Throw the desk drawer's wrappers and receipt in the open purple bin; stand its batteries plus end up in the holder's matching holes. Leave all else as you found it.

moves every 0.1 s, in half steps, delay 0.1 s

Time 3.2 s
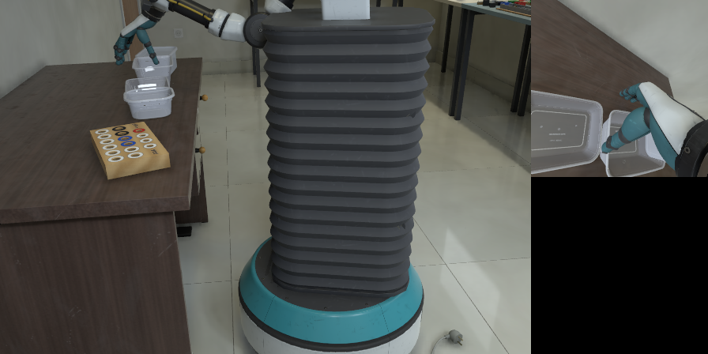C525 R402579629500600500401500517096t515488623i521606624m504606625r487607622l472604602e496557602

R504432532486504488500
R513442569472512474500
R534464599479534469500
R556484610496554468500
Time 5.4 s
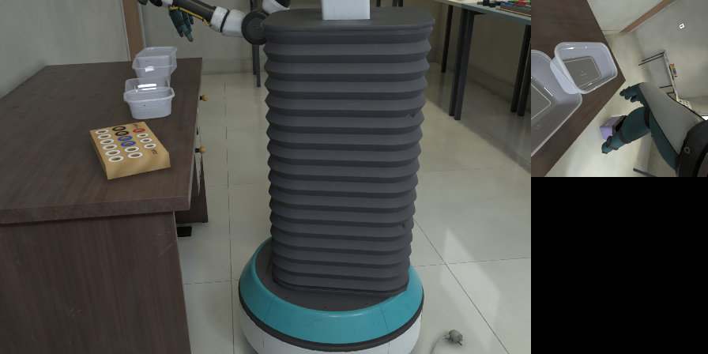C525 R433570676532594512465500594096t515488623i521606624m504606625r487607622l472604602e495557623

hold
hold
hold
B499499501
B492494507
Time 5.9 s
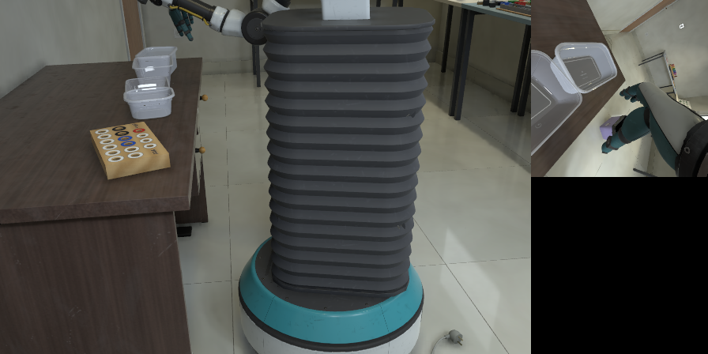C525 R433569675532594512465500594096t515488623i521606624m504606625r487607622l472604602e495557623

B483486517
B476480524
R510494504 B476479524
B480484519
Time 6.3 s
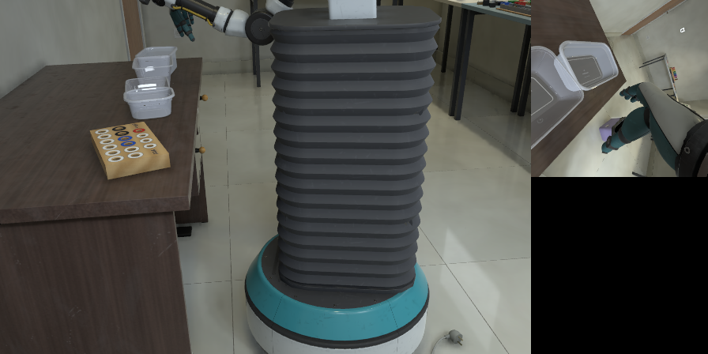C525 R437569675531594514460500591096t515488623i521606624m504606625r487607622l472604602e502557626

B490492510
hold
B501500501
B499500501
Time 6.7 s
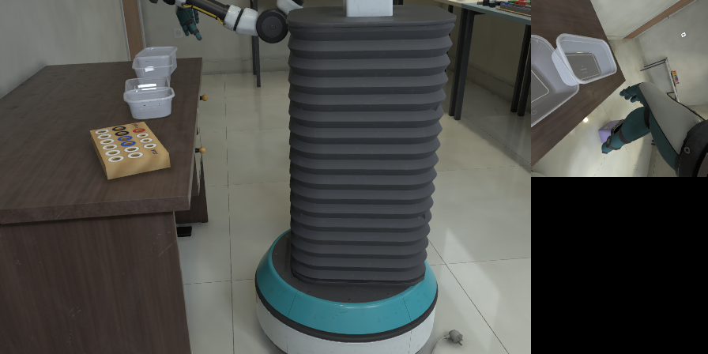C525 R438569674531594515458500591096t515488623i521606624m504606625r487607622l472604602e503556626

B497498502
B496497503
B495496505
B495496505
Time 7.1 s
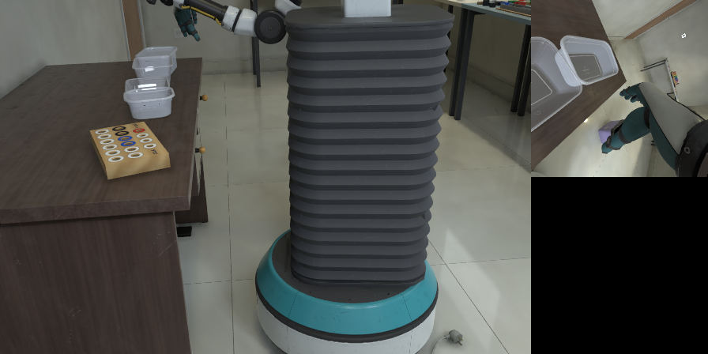C525 R439569674530594515457500590096t515488623i521606624m504606625r487607622l472604602e505557628

B494495506
B494495506
B493494507
B493494507
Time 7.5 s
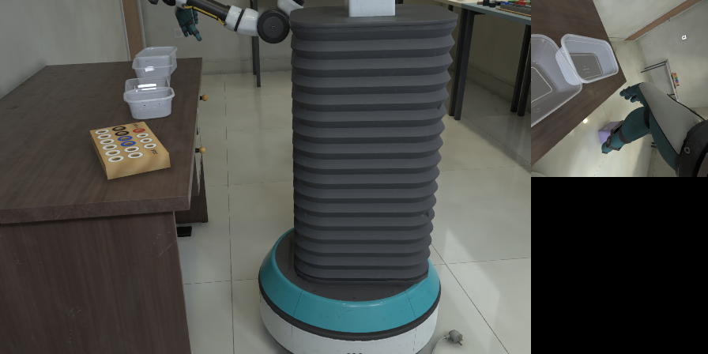C525 R439569674530594515455500590096t515488623i521606624m504606625r487607622l472604602e506557628

B492494508
B492494508
B492493508
B492493508
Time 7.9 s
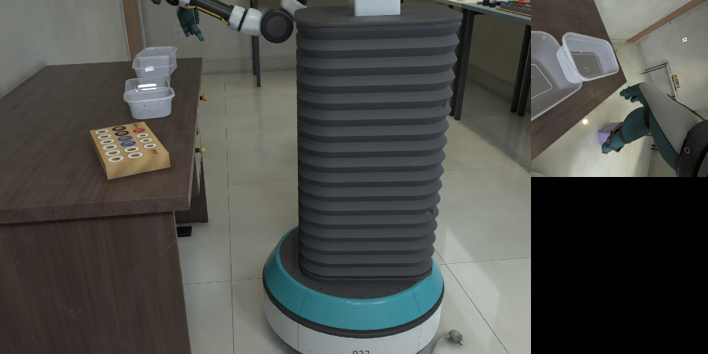C525 R441569673530594516453500588096t515488623i521606624m504606625r487607622l472604602e509557630

B491493508
B491493509
B492493509
B492493508
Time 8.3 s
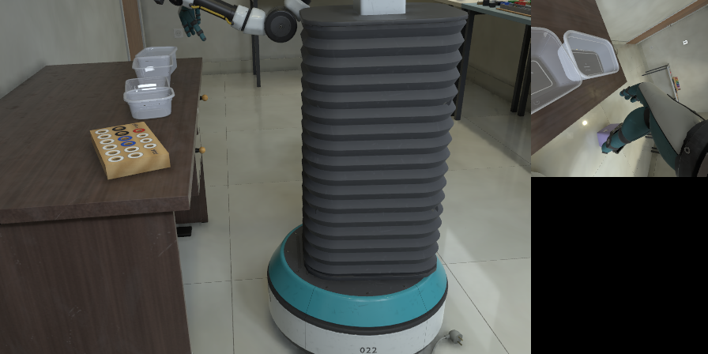C525 R442569673530594517451500587096t515488623i521606624m504606625r487607622l472604602e511557631

B492494507
B492494508
B493494508
B493494507
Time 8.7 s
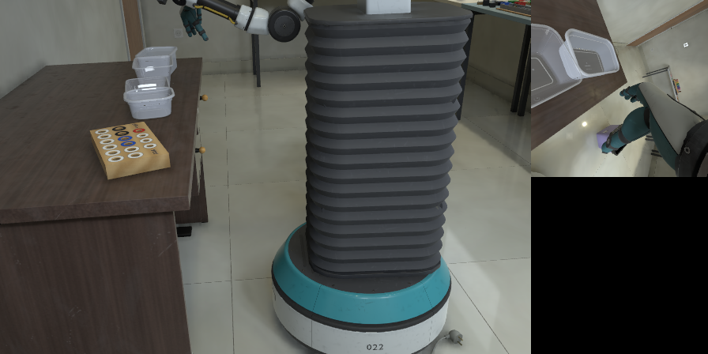C525 R444569673529594518449500586096t515488623i521606624m504606625r487607622l472604602e514557632

B494495506
B494495506
B495496505
B495497504
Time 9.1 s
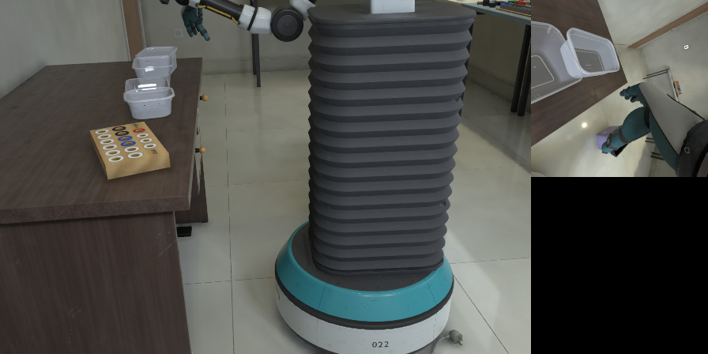C525 R444569673529594518448500585096t515488623i521606624m504606625r487607622l472604602e515557634

B496497503
B497497503
hold
B499499501
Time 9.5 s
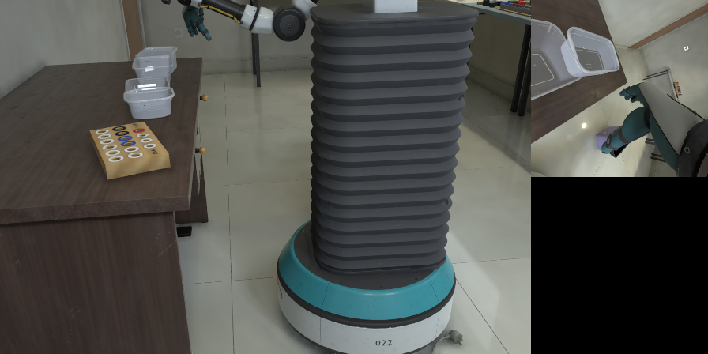C525 R445569673529594518447500585096t515488623i521606624m504606625r487607622l472604602e516557634

hold
hold
B500500501
B499500501
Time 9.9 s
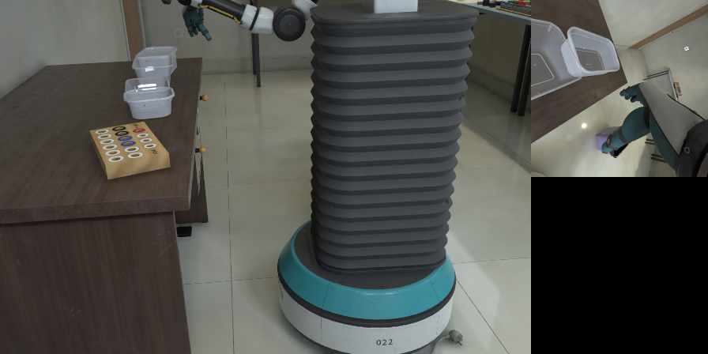C525 R445569673529594518447500585096t515488623i521606624m504606625r487607622l472604602e516557634

B499499501
B498499501
B498499502
B498498502
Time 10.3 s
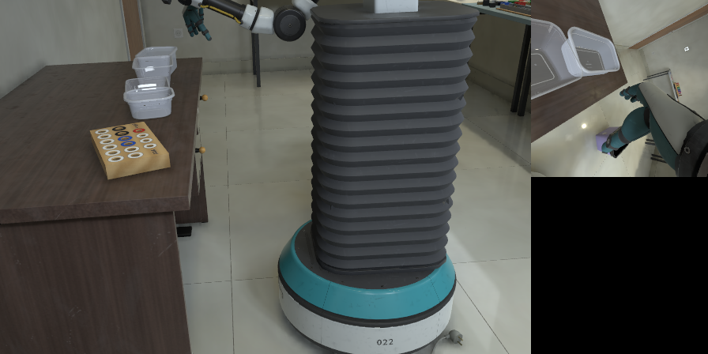C525 R445569673529594518447500585096t515488623i521606624m504606625r487607622l472604602e517557635

B498498502
B498498502
B497498503
B497498503
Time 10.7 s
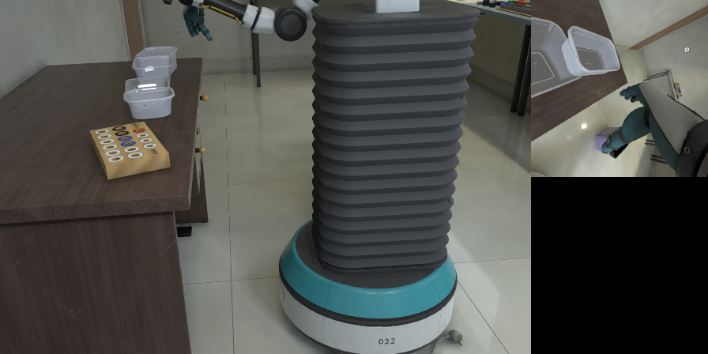C525 R446569673529594519446500584096t515488623i521606624m504606625r487607622l472604602e517557635

B497498503
B497497503
B496497504
B496497504
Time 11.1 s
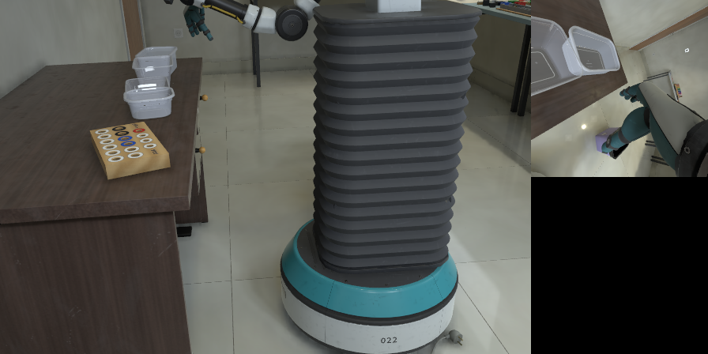C525 R446569673528594519445500584096t515488623i521606624m504606625r487607622l472604602e518557636

B496497504
B496497504
B496497504
B496496504
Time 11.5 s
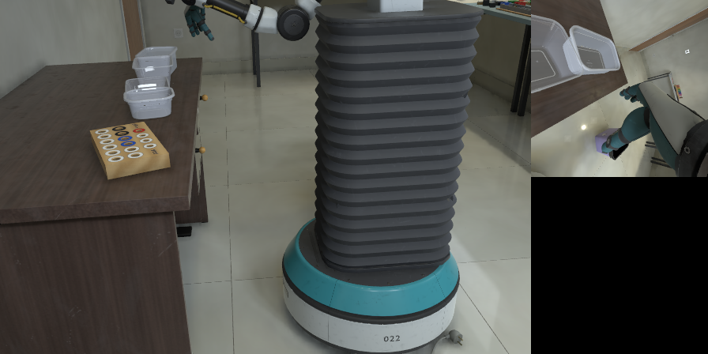C525 R447569673528594519444500583096t515488623i521606624m504606625r487607622l472604602e520557636

B496496504
B496496504
B496497504
B496497504
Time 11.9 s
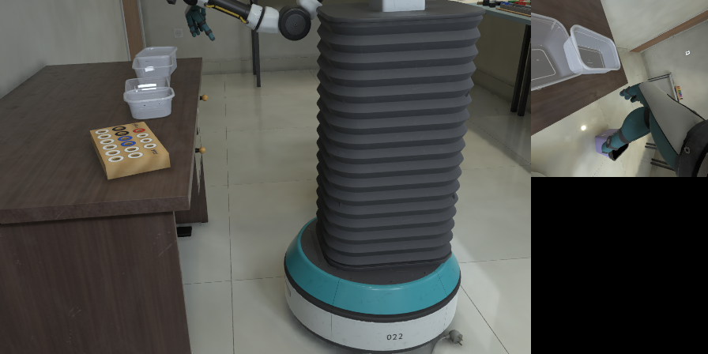C525 R448569673528594519443500582096t515488623i521606624m504606625r487607622l472604602e521557637

B496497504
B495496504
B495496505
B496497505
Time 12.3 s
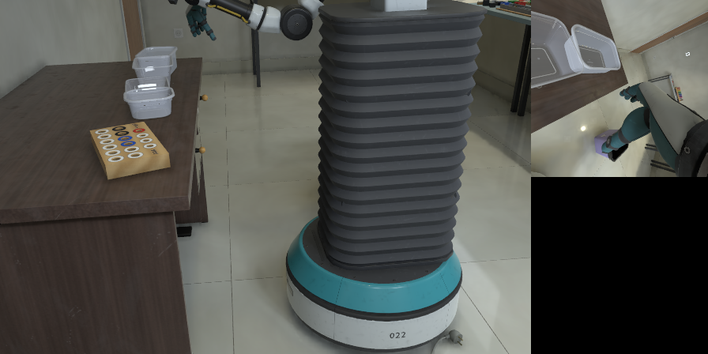C525 R449569673528594520442500582096t515488623i521606624m504606625r487607622l472604602e522557638

B496497504
B496497504
B496497504
B496497504
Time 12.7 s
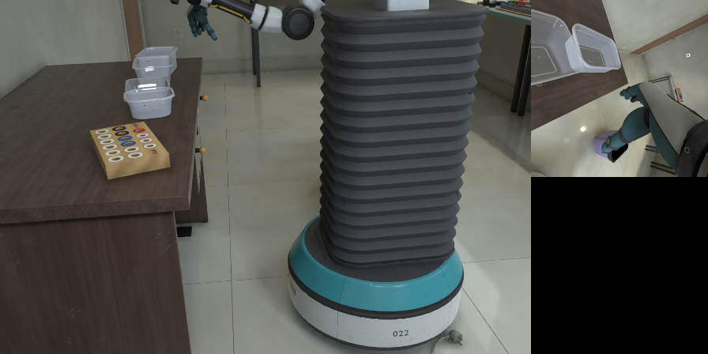C525 R449569672527594520441500581096t515488623i521606624m504606625r487607622l472604602e523557639

B496497503
B497497503
B497497503
B497497503
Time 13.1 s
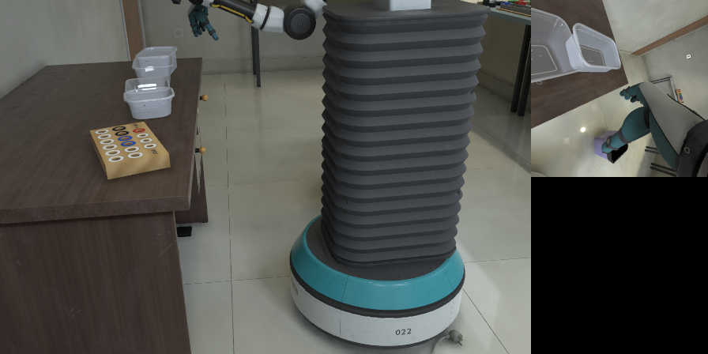C525 R450569673527594520440500580096t515488623i521606624m504606625r487607622l472604602e524557640

B497498503
B497498503
B497498503
hold
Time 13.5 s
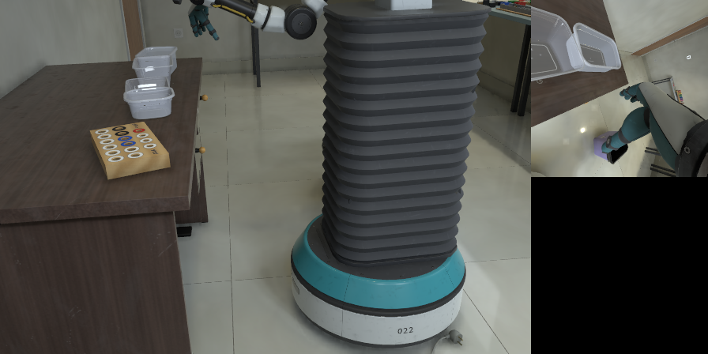C525 R450569672527594521440500580096t515488623i521606624m504606625r487607622l472604602e525557640

B498498502
hold
hold
B499499501
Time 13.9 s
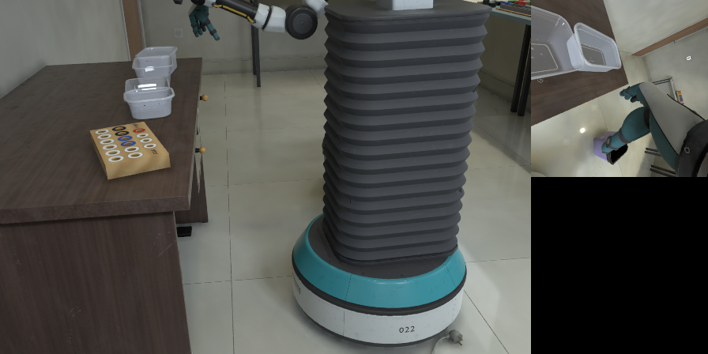C525 R451569673527594521439500579096t515488623i521606624m504606625r487607622l472604602e525557641

hold
hold
hold
B496497504
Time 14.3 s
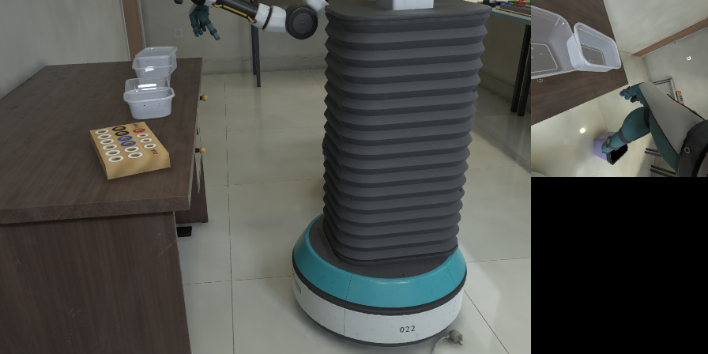C525 R451569673527594521439500579096t515488623i521606624m504606625r487607622l472604602e525557641

B491493509
B484487516
B479483521
B473478526
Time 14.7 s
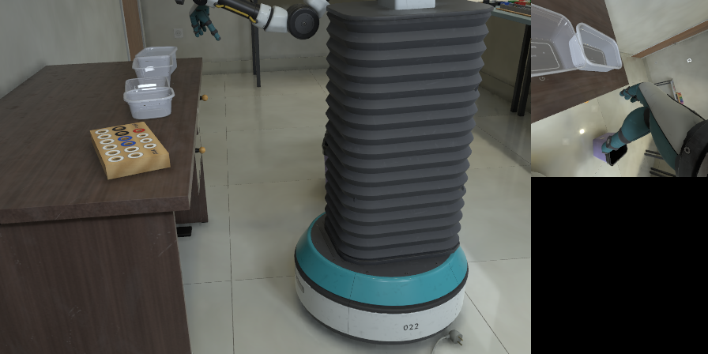C525 R452569672526594522437500577096t515488623i521606624m504606625r487607622l472604602e529557644

B469474531
B466470535
B462467538
B460466540
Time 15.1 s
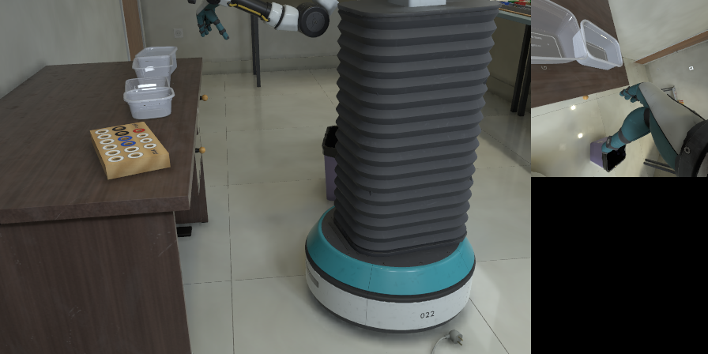C525 R459569673524594525429500570096t515488623i521606624m504606625r487607622l472604602e537557652

B459465541
B459465542
B460465541
B461466540
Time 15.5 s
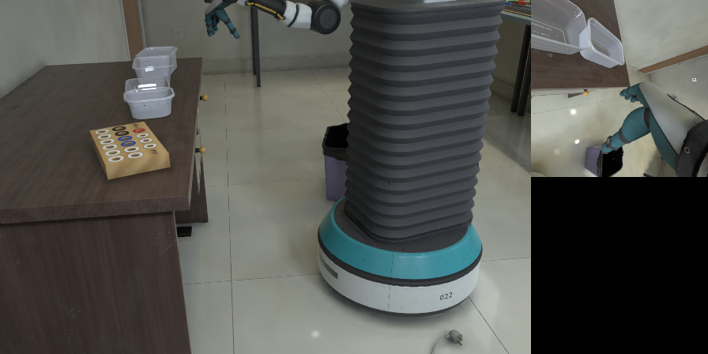C525 R467569674520594527421500561096t515488623i521606624m504606625r487607622l472604602e546556663

B463468538
B467472534
B471475529
B475479525
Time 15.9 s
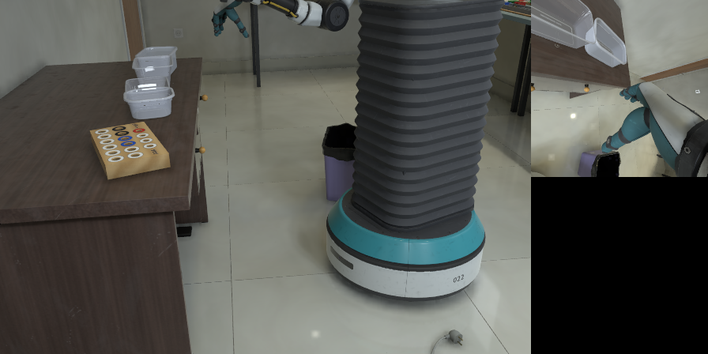C525 R472569676517594529415500552096t515488623i521606624m504606625r487607622l472604602e553556673

B481484519
B487490513
B493494507
hold
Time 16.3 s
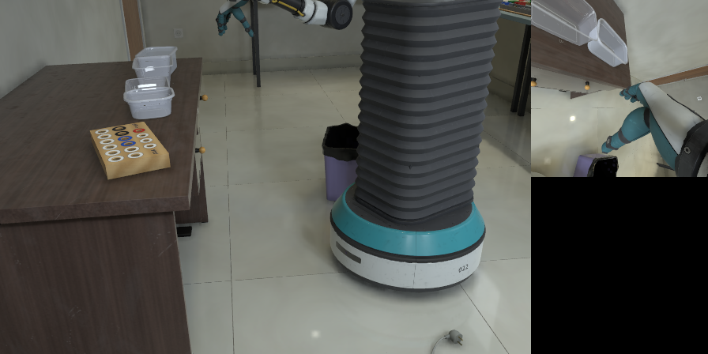C525 R475569677516594530413500549096t515488623i521606624m504606625r487607622l472604602e555556677

hold
hold
hold
hold
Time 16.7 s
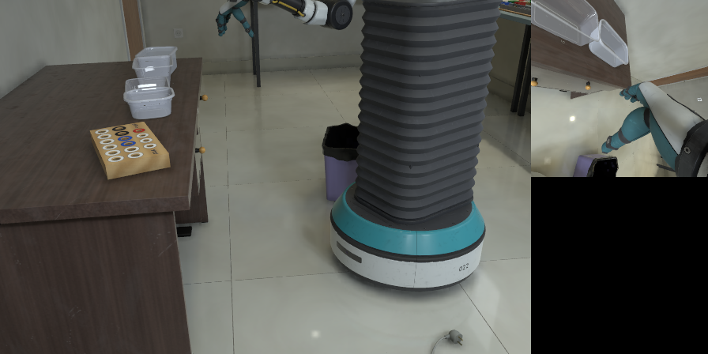C525 R474569677516594530413500549096t515488623i521606624m504606625r487607622l472604602e555556677

hold
R502506500e498510500
R502524498e498526500
R502544498e498544500
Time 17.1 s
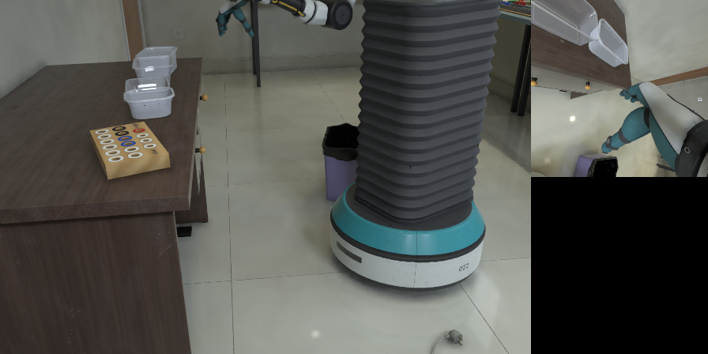C525 R474571677516594530413500549096t515488623i521606624m504606625r487607622l472604602e555558677

R504556499e500554500
R504552499500500500500e498556500
R504544499e496554499
R502538500500500500500e491552497
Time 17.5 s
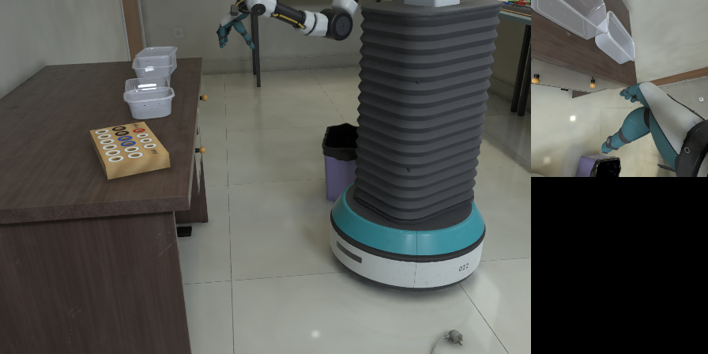C525 R475583677517594530413500549096t515488623i521606624m504606625r487607622l472604602e556569677

R502540500e491554497
R502542500e492556499
R502538500e491554497
R502526500e489552496
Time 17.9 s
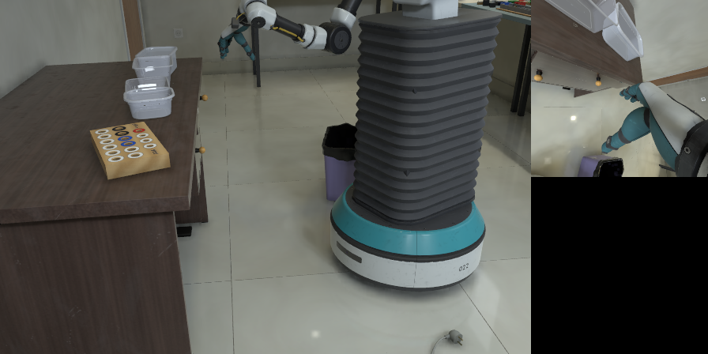C525 R474592677517594530413500549096t515488623i521606624m504606625r487607622l472604602e555580677

Re487536496
hold
hold
hold
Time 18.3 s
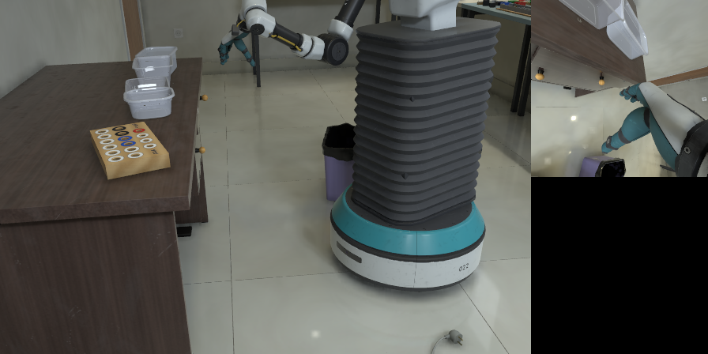C525 R474593677517594530413500549096t515488623i521606624m504606625r487607622l472604602e553585676

hold
hold
R496506503505484495500t500508501i500493501m500492500r500492500l500494503
R491516509511464490500t500512501i500488501m500488500r500488500l500491505
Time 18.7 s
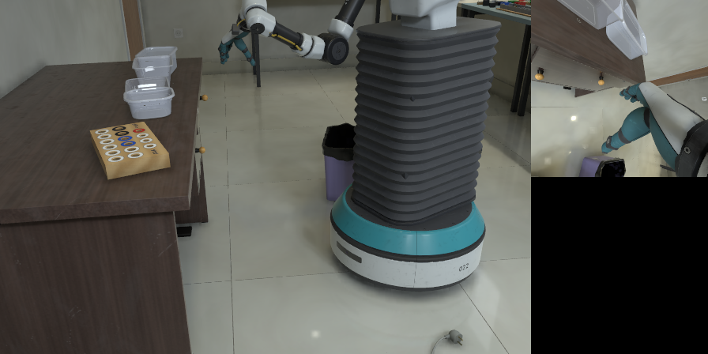C525 R474593677517594531411500546096t515490624i521603625m504604625r488604622l472603603e553585677

R484526517517440481500t500514501i500486501m500488500r500488500
R479534521525426478500t500512500i500489500m500488500r500488500l501494503
R477538524531414475500t500512500i500489500m500488500r500488500l501491503
R478544526535410476500t500512500i500490500m500488500r500488500l500489502
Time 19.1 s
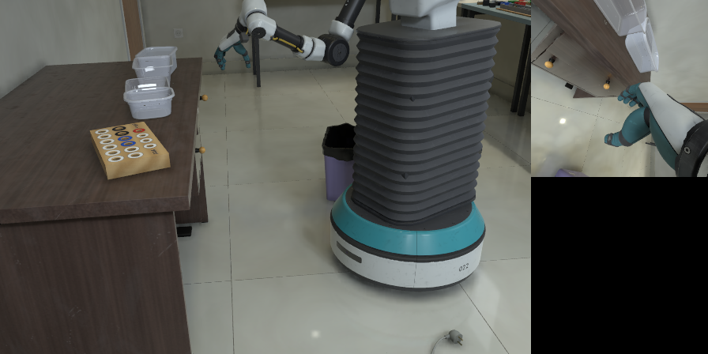C525 R470598681512587548401508510069t515505624i521588626m504589625r488589622l472594607e555588683

R480542527539406478500t500505500i500494500r500493500l500491501
R480542527541408479500t500511499i500495499m500498499r500495500l500494499
R484542525546408483500t500502500i500496500m500496500r500496500l500499499
R484542525546410485500t500503500i500496500m500496500l500497500
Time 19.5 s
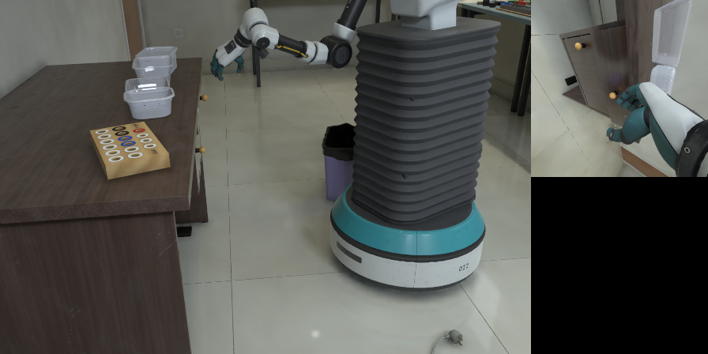C525 R465607687487570570415529455048t515517624i521579625m504580625r488579622l473581609e560591693

R488542524551412488500t501513498i500492499m500495499r500498500
R488540526555412491500t500501500i500499500m499500500
R492540524558414495500m500500501
R493538523560416497500m500500501
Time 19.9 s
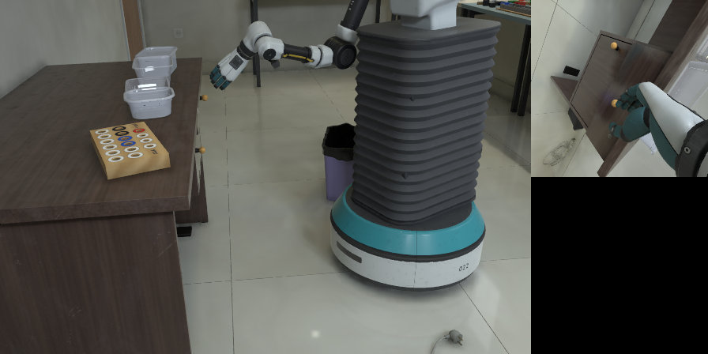C525 R460615692448547571454555430038t515522624i521574625m504577625r488577622l473579609e566593702

R495536521562418498500
R495536523565418500500
R495532523567420504500t500499500
R496530525568420508500
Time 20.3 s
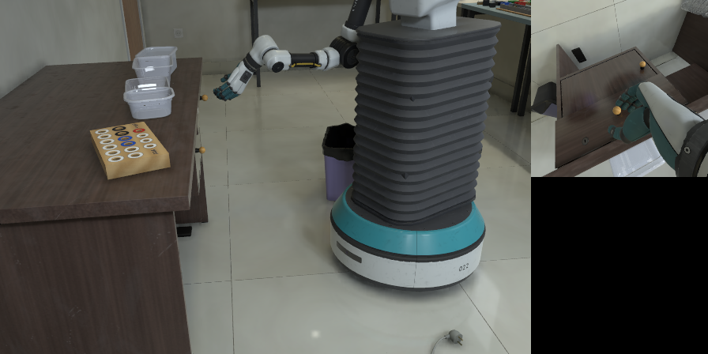C525 R458621695415522548490583445043t515518624i521576625m504576626r488577622l473579609e573594712

R495526523570422509500
R495524523571424511500
R497520521569428514500
R501518520565434514500
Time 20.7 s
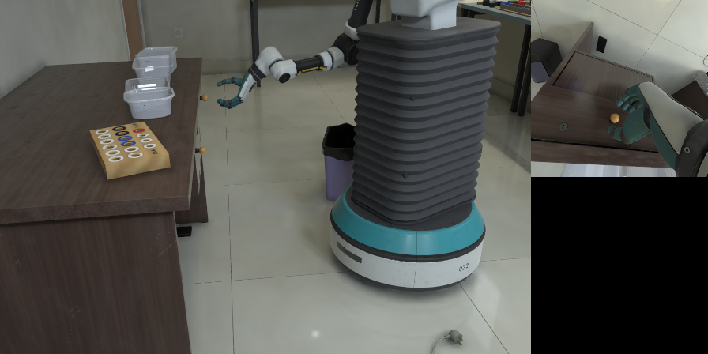C525 R456627699400502498502600493043t515518624i521576625m504576626r488577622l473579609e577593723

R500512516555444514500
R498508510544456511500
R488502502528472508500
R483498497
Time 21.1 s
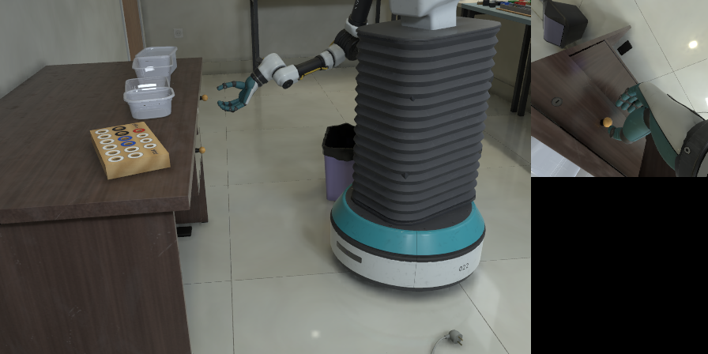C525 R455629700405500469493597521043t515518624i521576625m504576626r488577622l473579609e578591728

R485496494504496501500
hold
hold
hold
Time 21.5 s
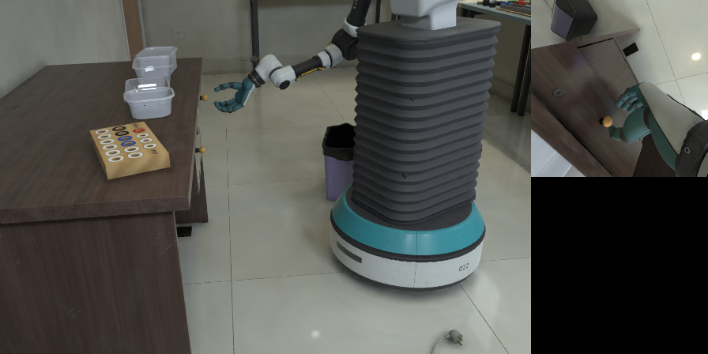C525 R453629699406500466491596525043t515518624i521576625m504576626r488577622l473579609e576591727

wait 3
R484494490
R467492483498502500500
R458490480
R461492484
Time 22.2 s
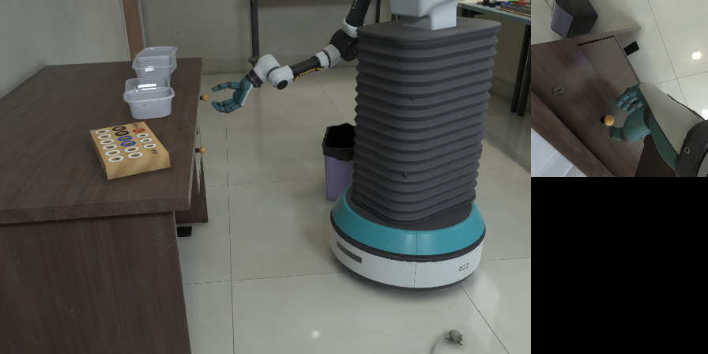C525 R449629697406500466491597524043t515518624i521576625m504576626r488577622l473579609e571591723

R468494487
R476496490
R483496493
R489496496
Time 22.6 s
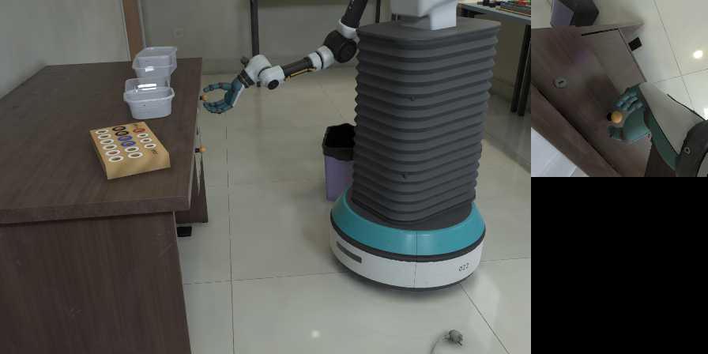C525 R442629695406500466491597524043t515518624i521576625m504576626r488577622l473579609e566591719

hold
hold
hold
Rt500505500i500495500m500495500r500495500l500496500
hold
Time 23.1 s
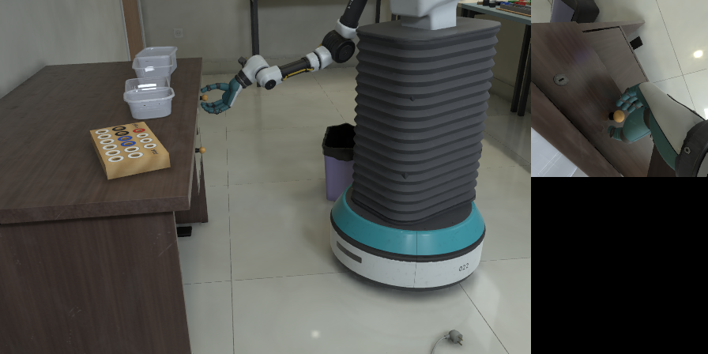C525 R441628694406500467491597524043t515518624i521576625m504576626r488577622l473579609e566591718

Ri500495500m500495500r500495500l500496500
Rt500504500i500495500m500494500r500495500l500496500
Rt500504500i500495500m500495500r500495500l500496500
Rt500504500i500495500m500494500r500495500l500495500
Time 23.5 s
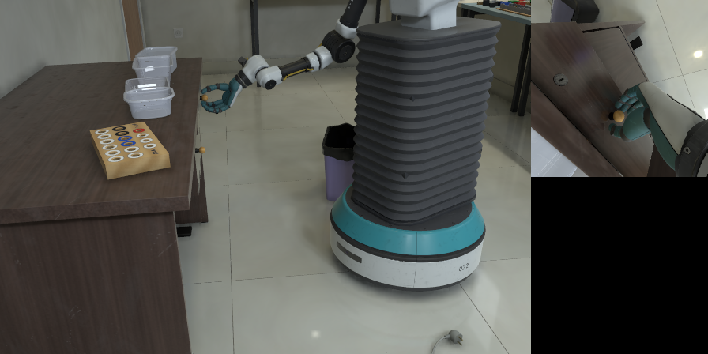C525 R441629694406500467491597524030t515524624i521568625m504568626r488569622l473573609e566591718

Rt500504500i500495500m500494500r500495500l500495500
Rt500504500i500495500m500494500r500495500l500495500
Rt500504500i500495500m500494500r500495500l500495500
Rt500505500i500495500m500494500r500495500l500495500
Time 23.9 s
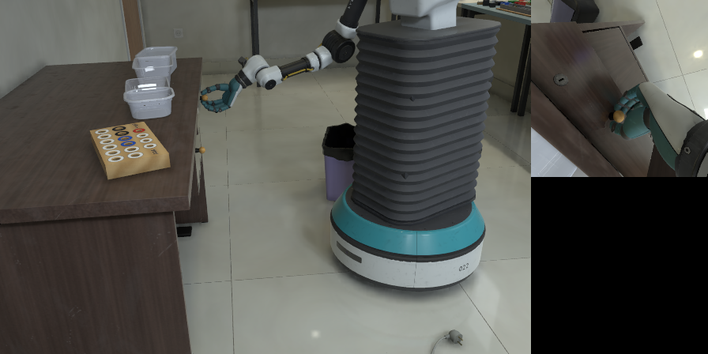C525 R441629694406500467491597524019t515528624i521562626m504561626r488563622l472567609e566591718

Rt500499500i500494500m500499499r500495500l500494500
Rt500507498i500496498m500497498r500493500l500492500
Rt502519494i499492496m501495497
Rt503530488i499487494m501491496
